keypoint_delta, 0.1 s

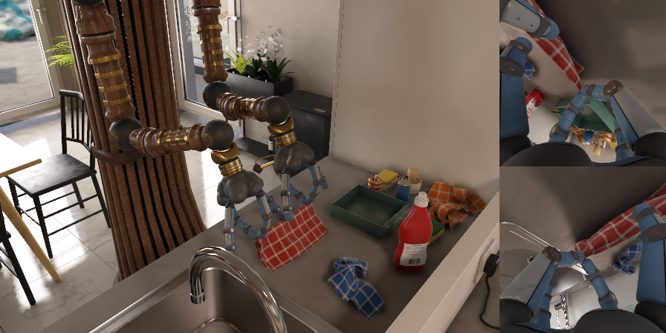R 3 701 904, 34 89 -31, 76 -45 -47, 0, tips 0 -9 175, 115 0 177, 0 10 174, -115 0 177. L 155 700 1065, 33 89 -30, -76 44 47, 0, tips 0 9 176, 116 0 177, -1 -4 172, -115 0 177. Base. Camera 1686, -1 48 88, 100 3 0

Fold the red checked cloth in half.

R488509511500499499500498499t500513492i501500500m500481487r500500500 L487510511501499500501499500t500487491i500500500m500515490r499500500 B500500500
